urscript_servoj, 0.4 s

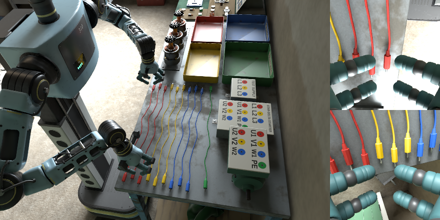R joints -9 62 -21 136 37 -82 57, 350 -263 83, 26 -2 -96, 96 -12 27, 20, tips 19 -18 109, 19 18 109, -19 18 109, -19 -18 109. L joints -3 55 -32 137 42 -95 56, 282 216 65, 0 0 -100, -100 -3 0, 20, tips 19 18 109, 19 -18 109, -19 -18 109, -19 18 109. Torso joints 782. Base. Camera 587 -659 894, -19 64 -75, 98 18 -9
servoj([-0.1627, 1.0831, -0.3672, 2.3782, 0.6381, -1.4230, 0.9889]) # right
rq_move(210) # right
set_thumb([0.019, -0.018, 0.109]) # right
set_index([0.019, 0.018, 0.109]) # right
set_middle([-0.019, 0.018, 0.109]) # right
set_ring([-0.019, -0.018, 0.109]) # right
servoj([-0.0513, 0.9625, -0.5643, 2.3894, 0.7262, -1.6591, 0.9748]) # left
rq_move(210) # left
set_thumb([0.019, 0.018, 0.109]) # left
set_index([0.019, -0.018, 0.109]) # left
set_middle([-0.019, -0.018, 0.109]) # left
set_ring([-0.019, 0.018, 0.109]) # left
set_torso([0.782])
set_base([0.000, 0.000, 0.0000])

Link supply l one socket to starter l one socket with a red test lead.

servoj([-0.2154, 1.1057, -0.3790, 2.4354, 0.6497, -1.4456, 1.0098]) # right
set_thumb([0.019, -0.019, 0.109]) # right
servoj([-0.0578, 0.9616, -0.5721, 2.3868, 0.7133, -1.6513, 0.9763]) # left
set_base([0.000, 0.000, 0.0001])
